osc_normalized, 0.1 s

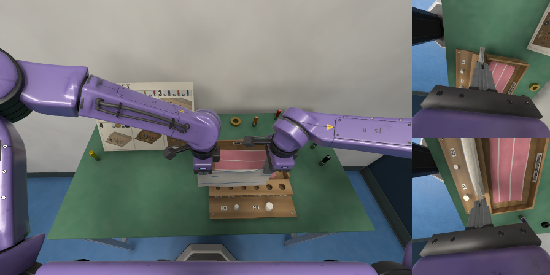R 380 -197 189, 0 1 -100, 100 2 0, 3. L 376 10 189, 0 1 -100, 100 2 0, 3. Base. Head 0 54. Camera 124 0 711, 59 0 -81, 0 -100 0

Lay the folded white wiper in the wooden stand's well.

[-0.004, -0.097, -0.033, 0.000, 0.002, 0.007, 1.00, -0.007, -0.099, -0.030, 0.000, 0.001, 0.005, 1.00, 0.000, 0.000, 0.000, 0.000, 0.000]
